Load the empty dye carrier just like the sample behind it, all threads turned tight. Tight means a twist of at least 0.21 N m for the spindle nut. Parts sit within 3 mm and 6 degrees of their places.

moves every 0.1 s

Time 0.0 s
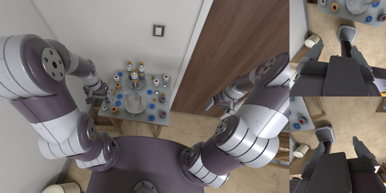C557 R604660329500600500599500487094e577551293 L444642334500600500599500488094e453536285

R500499499 L499499499
B502503500
B509512498
B518523497
B526533495
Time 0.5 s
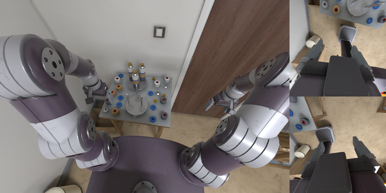C557 R603660330499600501599501487094e576551294 L443641335500600500599500488094e452536286

B532541494
B536547493
B538550493
B536548494
B533543494
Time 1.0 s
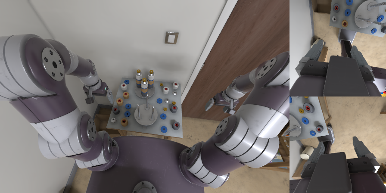C557 R604660329500600500599500487094e580551290 L445642333500600499599499488094e457536282

B527536495
B521527496
B512516498
hold
hold
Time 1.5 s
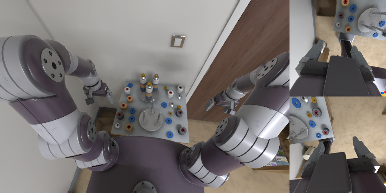C558 R605660328500600500599500487094e578551291 L445642333501600499599499488094e455536283

L504498496
hold
hold
hold
hold
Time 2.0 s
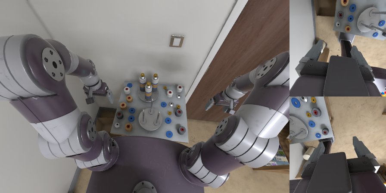C557 R604660329500600500599500487094e577551292 L445642334500600499599500488094e454536285

hold
hold
hold
hold
R499502500e500503500 L499503500e500503500
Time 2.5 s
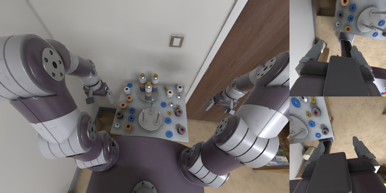C557 R604660329500600500599500487094e577551293 L444642334500600500599500488094e453536285

R499509500e500509500 L499509500e500509500
R499516499e500517500 L499516499e500517500
R500522499e501522501 L500522499e500521501
R500527499e502525503 L500528498e499523504
R500524499e501523502 L500525499e499522503
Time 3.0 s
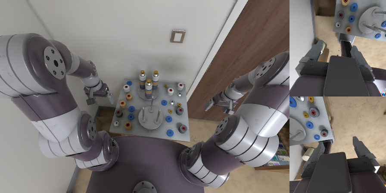C557 R604662329499600500599501487094e578551294 L445644334500600499599500488094e453536286

R499520499e500521500 L499520499e500521500
R499518499e499520499 L499518499e500520498
R499519498e500521499 L499519498e500521499
R500519499e500521500 L500520499e500521500
R500521499e500521500 L500521499e500521500
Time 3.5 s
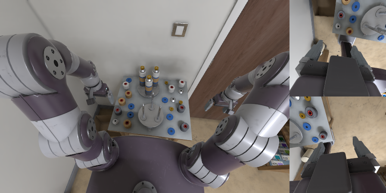C557 R604662329500600500599500487094e578551294 L445644334500600500599500488094e453536286

R500520499e500521500 L500520499e500521499
R500515499e498519498 L499516499e501520496
R499507499e497512497 L499508499e501514495
hold
hold
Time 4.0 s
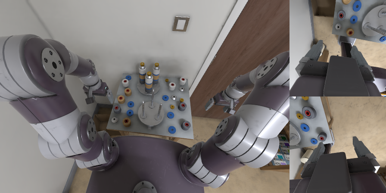C557 R604660329500600500599500487094e577551293 L444642334500600500599500488094e453536285

R500500499
hold
hold
R500500499
R501502500499498498500
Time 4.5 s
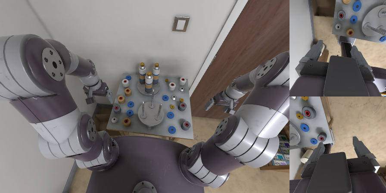C557 R604660329500600500599500487094e577551293 L444642334500600500599500488094e453536285

R503507502498495495500
R506512505497492493500
R507515509498488490500
R510518516499485488500
R513521527503482486500
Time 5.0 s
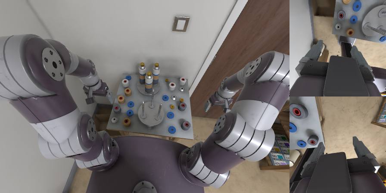C557 R609668335517599498598483507094e577556299 L444642334500600500599500488094e453536285

R515523540509479487500
R510524550515476490500e505523520
R497526555518473495500e505524520 L500499499
R479527553517471501500e505526520
R462529546515470508500e505527518
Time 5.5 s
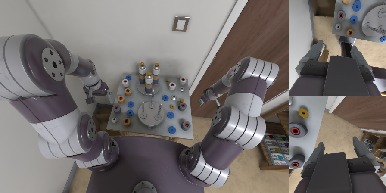C557 R607683361520593532584467544094e579569311 L444642334500600500599500488094e453536285

R451528534514470515500e508529514
R449523520513471521500e514530506 Le500501499
R454514505511474525500e519528500 Le500499500
R459507490508478526500e522524498
R464504480504481525500e520523496 Le500499502
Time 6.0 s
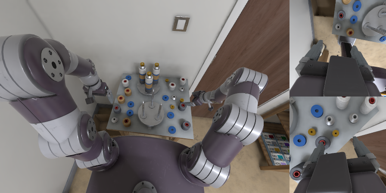C557 R583692367466582547565485574094e586582314 L444642334500600500599500488094e453536285

R470501476501484522500e518520496
R477498476499487518500e513516496 Le499499502
R485497481499491513500e510512497
R492498488499495508500e506507498
hold
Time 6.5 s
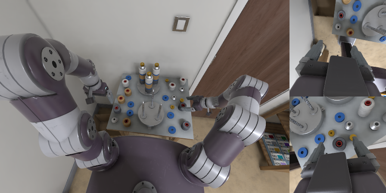C557 R574693358440571537553500585094e592589313 L444642334500600500599500488094e453536285

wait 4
R499498499
hold
hold
hold
L498500500
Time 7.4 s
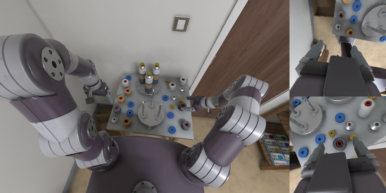C557 R574692358440571537553500585094e592589313 L445642334500600500599500488094e453536285

L493502504501501502500
L483506510503502506500
R499499499 L473510518504504509500
L464514527506507512500
L459517535508510514500
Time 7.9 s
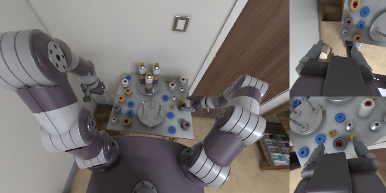C557 R574692358440571537553500585094e592589313 L434646342489599505598512482094e451538293

L459520541510513514500
L462524546512516512500
L469529548513519508500
L481535547513523504500
L494541542512526499500
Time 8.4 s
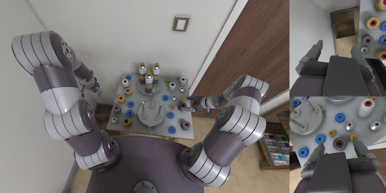C557 R574692358440571537553500585094e592589312 L418661366479593530585533458094e442550311

L509545531509528493500e475537530
L521547518506528487500e474538528
R500499499 L531547503503529482500e473540523
L538543489501529479500
L541534477500529477500
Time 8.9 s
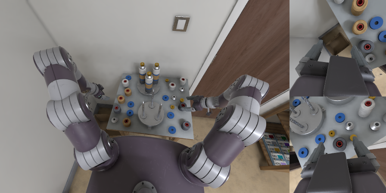C557 R574692358440571537553500585094e592589312 L430686373521590539561520423094e429570325

L539524468500528477500
L534515463499525478500
L527507464499521480500
L520502468499517484500
L513500477499512489500
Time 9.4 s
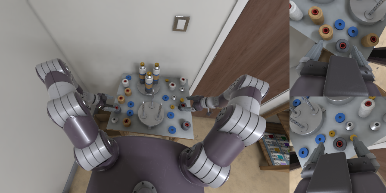C557 R575692358440571537553500585094e592589312 L446693356564574520528502404094e418584328

L507499488500506494500
L503499495500502497500
hold
hold
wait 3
L500498498
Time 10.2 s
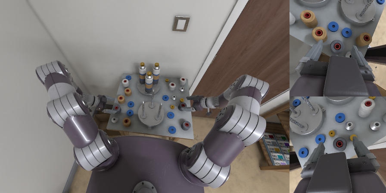C557 R574692358440571537553500585094e592589312 L447693353569571516523500403094e417586328

hold
hold
hold
R499508500500500500477
R498517502
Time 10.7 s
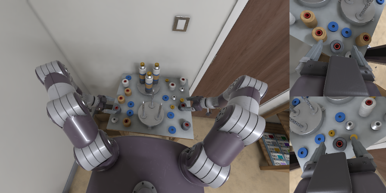C557 R574694358440571537553500585072e592590313 L447693353569571516523500403094e417585328

R497524503
R497526502
R498522501
R499516501
R500510500
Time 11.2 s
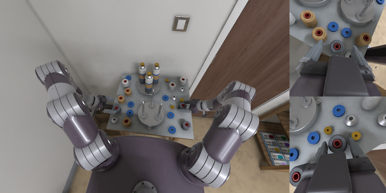C557 R573706360440571537553501585071e593601316 L447693353569571516523500403094e417585328

R500505499
R500502499
hold
hold
hold
R500499499500500500482
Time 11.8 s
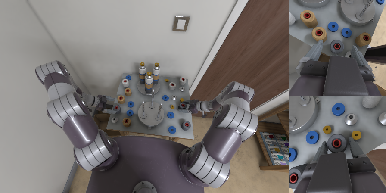C557 R573707360440571537553500585071e593603316 L447693353569571516523500403094e417585328

hold
hold
hold
R500495499500500500494
R499489499
R497479499
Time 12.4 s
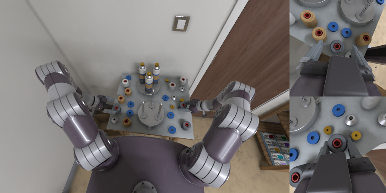C557 R573705360440571537553500585058e593601316 L447693353569571516523500403094e416585328

R494469499
R489460500501498500500
R483453500500497500500
R477450500500497501500
R473451500500496501500
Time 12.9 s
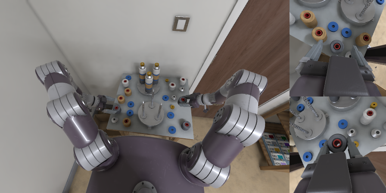C557 R567687360440571536552500586058e585581313 L447693353569571516523500403094e416585328

R469452501500496501500
R467454501500496501500
R465456501500496501500
R463457501500495501500
R461459501500495501500
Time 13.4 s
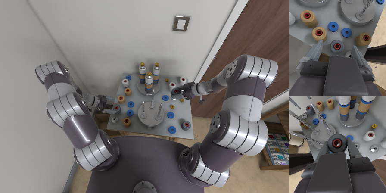C557 R548661361437571532545500589058e571562307 L447693353569571516523500403094e417585328

R460461501500496500500
R457464501500496500500
R455467501500496501500
R456473501500497501500
R461481501500498501500
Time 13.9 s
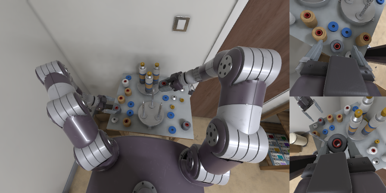C557 R525643362436571528540500592058e557551300 L447693353569571516523500403094e417585328

R469488501500498501500
R478494501
R486498501
R492500500
hold
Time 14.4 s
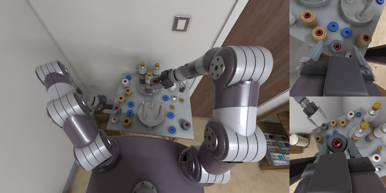C557 R514641363435571527538500593058e552550299 L447693353569571516523500403094e417585328

hold
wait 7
R502499498
hold
hold
hold
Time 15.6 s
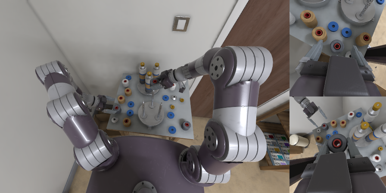C557 R514641363434571527538500593058e552550299 L447693353569571516523500403094e417585328

R500507499 L503507499500500500477
R499514498 L506516500
R499515498 L508523500
R500513499 L507525500
R501513499 L506521499
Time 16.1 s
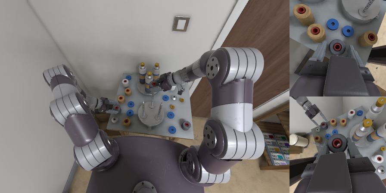C557 R513647363434571527538500593058e552554302 L450702353569570516522500403071e417594331

R501515498 L504516499
R501520498 L502510499
R501526498 L501505500
R501536499
R501543499501500500500
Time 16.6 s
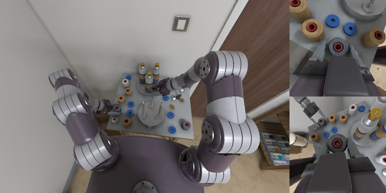C557 R513660363434571526538501593058e552562310 L451707354569571516522500403071e417599333

R501546499
R501548499
R501548498
R501547498
R501541499
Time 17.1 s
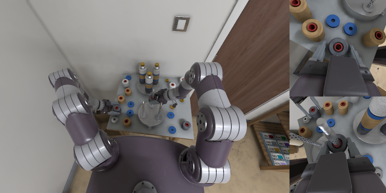C557 R513686362434571526537500593058e552581321 L451707354569571516523500403071e417599332

R501534499 L501499498
R501525498
R501518498
R500511499
R500506499
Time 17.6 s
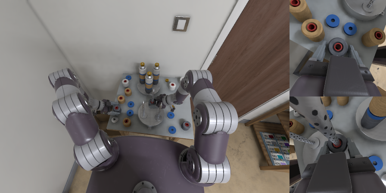C557 R513699362435571527538500593058e552593325 L451707353569571516523500403071e417599332

hold
hold
R501500499500500500513 L500499499500500500482
hold
hold
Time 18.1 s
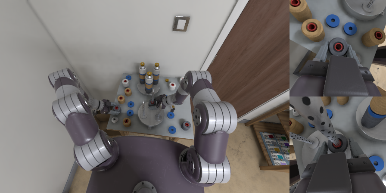C557 R514700362435571527538500593071e552594325 L451707353569571516523500403059e417599332

hold
L501498499
R503499498 L502493499500500500493
R506498496 L502485499500500500504
R513498493 L504475498500501500500
R520498491 L507466497
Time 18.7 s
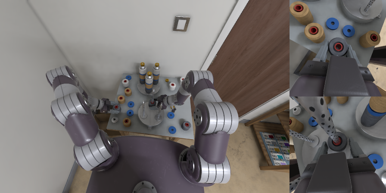C557 R516699361435571527538500593071e554593324 L452702353569571516522500403059e418593331

R528498487 L513458496500502500500
R535497482500499500500 L518452495500503500500
R543495477500497500500 L522451494500504500500
R547493473500496500500 L524452493500504499500
R547491470500496500500e538492481 L527453493500504499500
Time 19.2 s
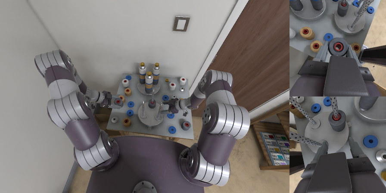C557 R536698351434571525535500594071e570590320 L460678351569571513518500402059e428570325

R545489469500495500500 L529455492500504499500
R544487466500494500500 L531456491500504499500
R543488465499494500500 L532458491500504499500
R542490463499495500500 L534460491500505499500
R541492463499495500500 L536461491500504499500
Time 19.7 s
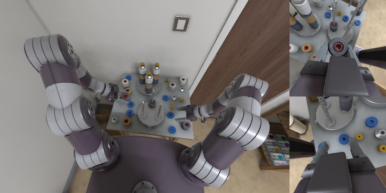C557 R559692334432570519527500596071e589585308 L476656347570571508511500401059e443552314

R536496467500496500500 L539464490500504499500
R529499474500496500500 L540468489500504499500
R522501482 L537475490
R516503487499498499500 L532483492500502499500
R509502493 L524491494
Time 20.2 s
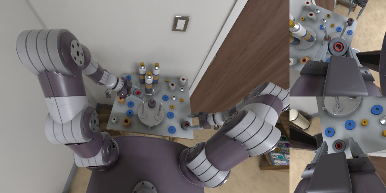C557 R573692322431570516522500598071e599585300 L495642342570571504506500400059e455543302

R503501496 L516496496500501499500
R500500498 L509499497
L505499498
hold
hold
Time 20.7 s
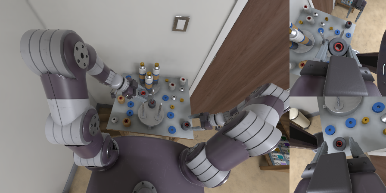C557 R574692321431571515521500598071e600585299 L501641340570571504505500400059e458542301

hold
hold
R500499499
hold
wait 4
R497499500 L498499499
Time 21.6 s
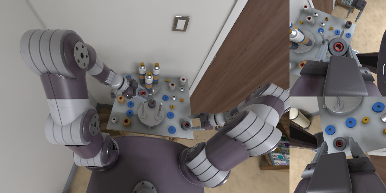C557 R574692321431571515521500598071e600585299 L501641341570571504505500400059e458542301

hold
hold
hold
R498508500 L498507496
R495517501 L498515494
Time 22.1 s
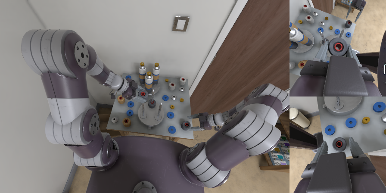C557 R574693321431571515521500598071e600586300 L500642340570571504505500400059e457543302

R494524501 L498516496
R495527501 L499513498
R496523501 L499513498
R497517500 L499516498
R498509499 L499521499
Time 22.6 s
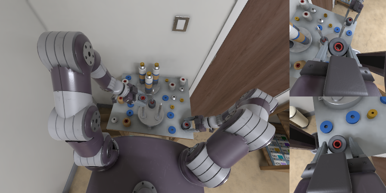C557 R571706322431571515521500598071e601598303 L500652339570571504505500400059e457547308

R499505499 L499526499
L499536499
L499544499500500500500
L499547499
L498548499
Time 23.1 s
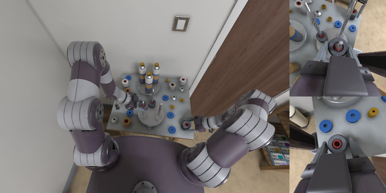C557 R572707322431571515521500598071e602599303 L500673339571571503505499400059e458562324

L498547498
L498546498
L499542498
L499535498
L498526498
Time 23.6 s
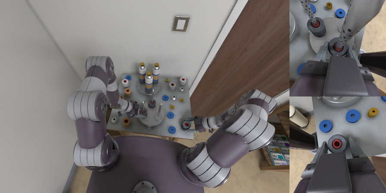C557 R572707321431571515521500598071e602599303 L500695339571571504505500400059e458584335

L499519498
L499512498
L499506498
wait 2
L499499499
hold
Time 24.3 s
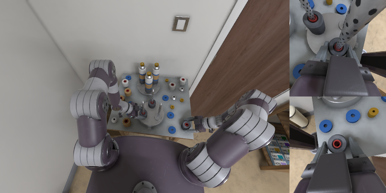C557 R571707322431571515521500598071e602599303 L500700339570571504505500400059e458590337

hold
hold
R499499500500500500482 L499499499500500500512
hold
hold
hold
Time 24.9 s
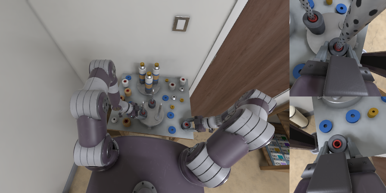C557 R571707322431571515521500598059e602599303 L500700339570571503505500400059e458590337

R499499499500500500493
hold
R499499499500500500504
R499494499 L498500499
R499487499 L495500499
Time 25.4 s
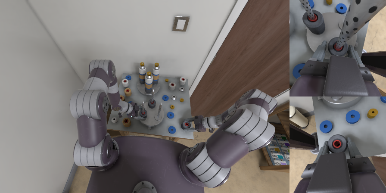C557 R571706322431571515521500598059e601598303 L500700339570571503505500400071e458590337

R497477500 L489499499
R494468501 L483498499
R489460503 L476496501
R485454504 L471493503
R481451505 L466489508
